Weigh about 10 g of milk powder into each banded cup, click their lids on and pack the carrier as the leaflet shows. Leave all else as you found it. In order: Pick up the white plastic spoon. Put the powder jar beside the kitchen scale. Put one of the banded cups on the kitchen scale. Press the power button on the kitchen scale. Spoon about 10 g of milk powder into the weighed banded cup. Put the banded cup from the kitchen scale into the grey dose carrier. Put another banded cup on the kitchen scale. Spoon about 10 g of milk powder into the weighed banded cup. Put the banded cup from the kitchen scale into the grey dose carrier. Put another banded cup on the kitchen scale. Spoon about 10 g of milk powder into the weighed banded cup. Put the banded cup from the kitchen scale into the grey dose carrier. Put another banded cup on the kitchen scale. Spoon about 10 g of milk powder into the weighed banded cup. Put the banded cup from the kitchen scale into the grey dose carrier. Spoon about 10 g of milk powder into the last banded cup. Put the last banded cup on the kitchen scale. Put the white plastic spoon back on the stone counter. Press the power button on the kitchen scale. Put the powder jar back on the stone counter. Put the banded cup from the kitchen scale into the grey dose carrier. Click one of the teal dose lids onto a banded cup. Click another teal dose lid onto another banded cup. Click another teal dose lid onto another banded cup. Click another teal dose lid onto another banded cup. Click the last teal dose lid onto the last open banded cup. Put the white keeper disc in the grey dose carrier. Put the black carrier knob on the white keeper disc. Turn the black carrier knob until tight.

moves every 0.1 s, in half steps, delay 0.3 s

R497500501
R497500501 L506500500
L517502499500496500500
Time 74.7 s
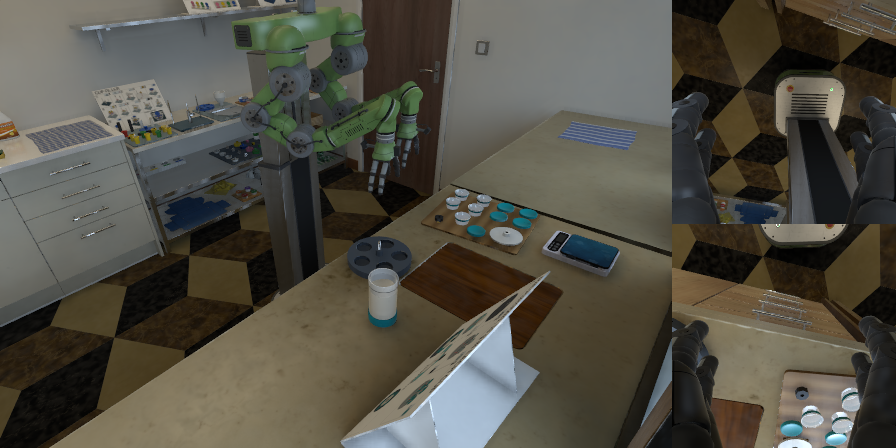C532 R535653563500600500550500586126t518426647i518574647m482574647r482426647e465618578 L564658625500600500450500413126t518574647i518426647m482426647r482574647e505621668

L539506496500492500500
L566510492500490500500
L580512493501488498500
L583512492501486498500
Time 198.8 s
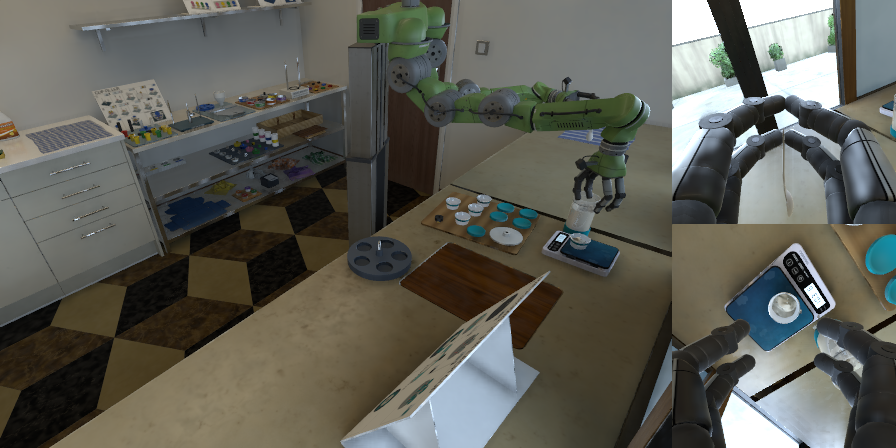C532 R674641493500600501483499599058t518463647i518537646m482537647r482464646e614586542 L737614621541500409412526460000t518507646i518494646m482493646r482508647e633611681

R496538501e503536499 L497538501e504536499
R497548501e503544499 L497548501e504544499
R497550501e503548499 L497550501e504548499
R497546503e503546499 L497548501e504546499
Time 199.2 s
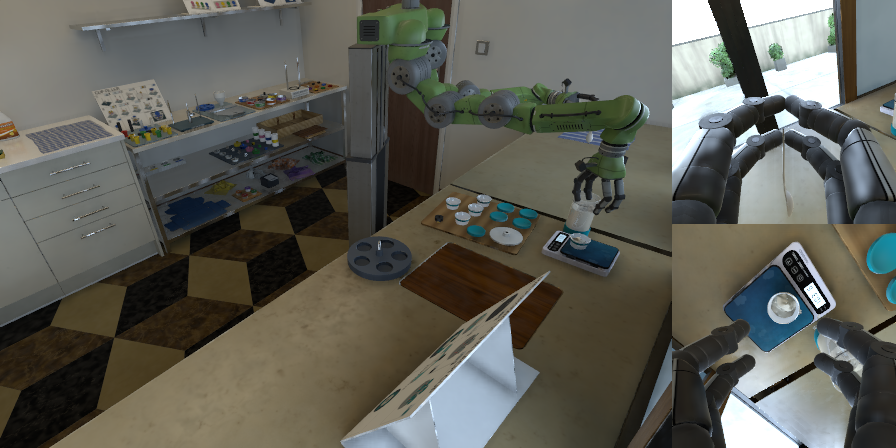C532 R674644494500600500483500599058t518463647i518537646m482537647r482464646e614590542 L737617621541500409412526460000t518507646i518494646m482493646r482508647e633615681

R497542503e503542499 L497542501e504542499
R497536503e503538499 L497536501e504540499
R497526501e503532499 L497526501e504536499
R497510501 Le504522499
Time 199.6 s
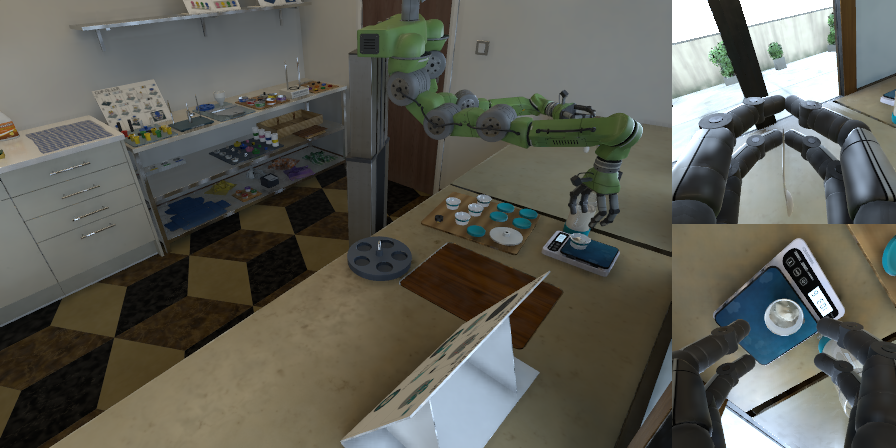C532 R674655494500600501483499599058t518463647i518537646m482537647r482464646e614601542 L737629621541500409412526460000t518507646i518494646m482493646r482508647e633625681

L497500501
hold
hold
hold
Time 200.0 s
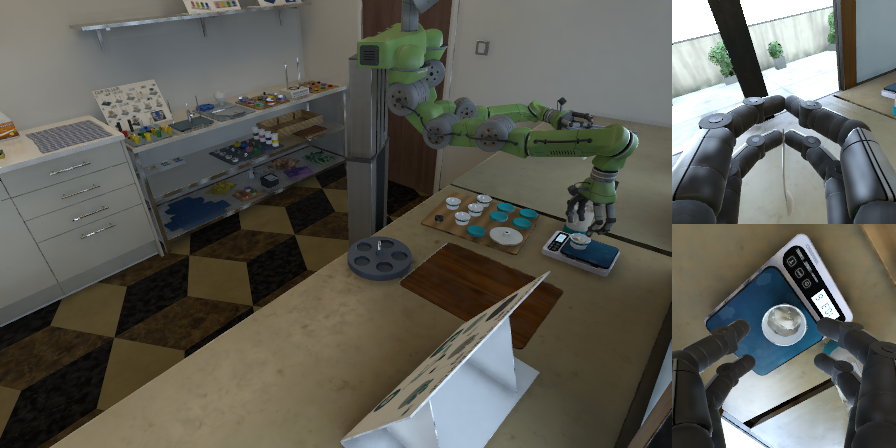C532 R675660493500600500483500599058t518463647i518537646m482537647r482464646e615605542 L737633621541500409412526460000t518507646i518494646m482493646r482508647e633630681

hold
R497498503
hold
hold
R497512503498492499500
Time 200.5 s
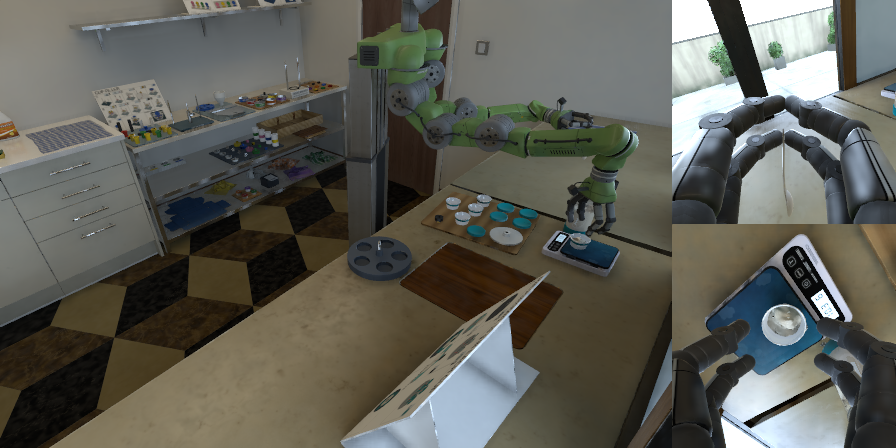C532 R674660494500600501483499599058t518463647i518537646m482537647r482464646e615605542 L737633621541500409412526460000t518507646i518494646m482493646r482508647e633630681

R497528503498486499500
R497542503500482500500
R497548503500484500500
R497542501498490499500
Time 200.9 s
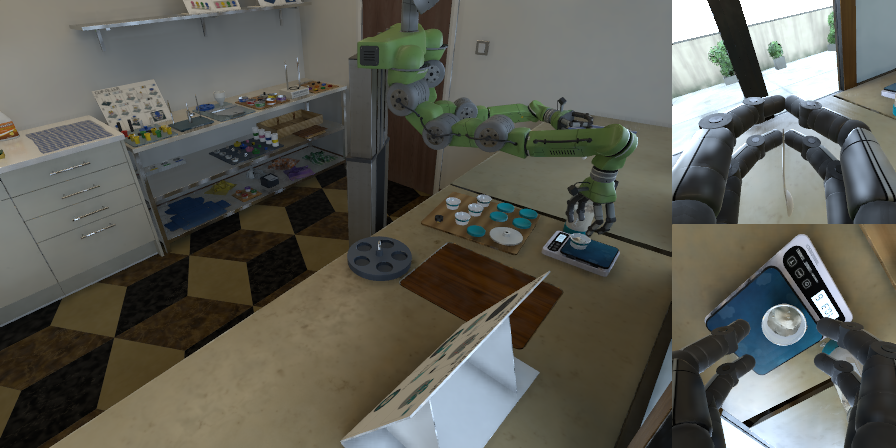C532 R674662494500600500479500598058t518463647i518537646m482537647r482464646e614607543 L737633621541500409412526460000t518507646i518494646m482493646r482508647e633630681

R497530501
R497516503
hold
hold
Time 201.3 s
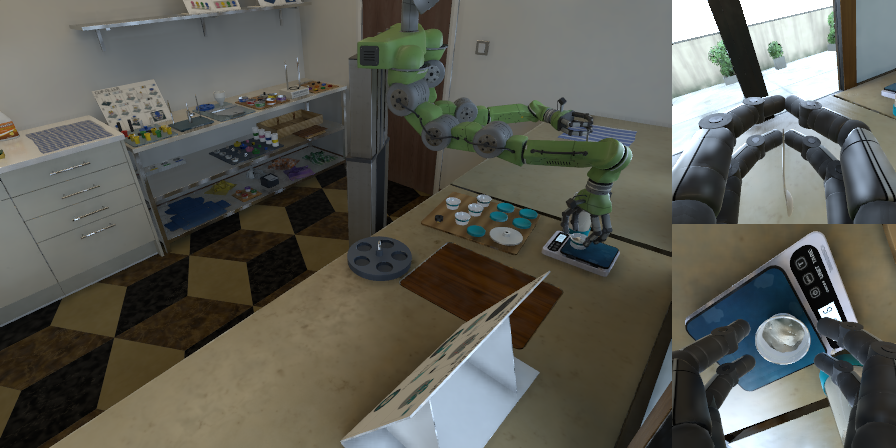C532 R674671494500600500470500595058t518463647i518537646m482537647r482464646e614612543 L737633621541500409412526460000t518507646i518494646m482493646r482508647e633630681

Rt500503500i500497500m500497500r500503500
Rt500509500i500492500m500492500r500508500
Rt500512500i500488500m500488500r500512500
Rt500512500i500488500m500488500r500512500
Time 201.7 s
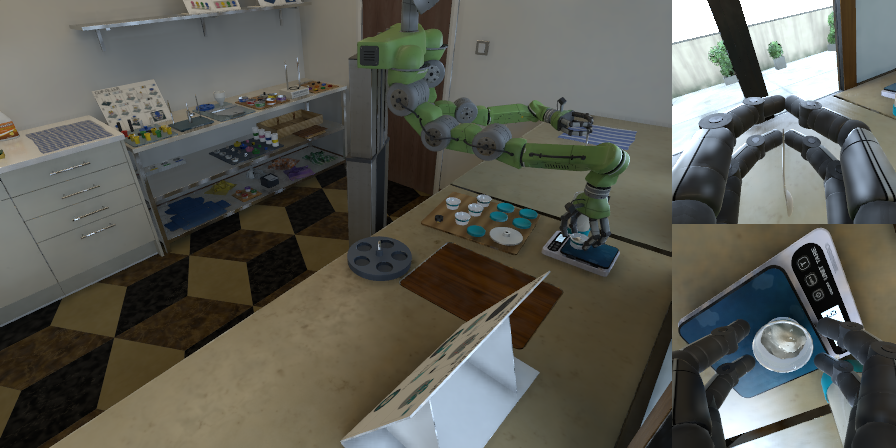C532 R674673494500600499470501595058t518463647i518537646m482537647r482464646e614613543 L737633621541500409412526460000t518507646i518494646m482493646r482508647e633630681

Rt500503499i500495499m500495499r500505499
Rt500506498i500492498m500491498r500508498
R497496501t500506497i500491497m500490497r500509497
R497488501i500492498
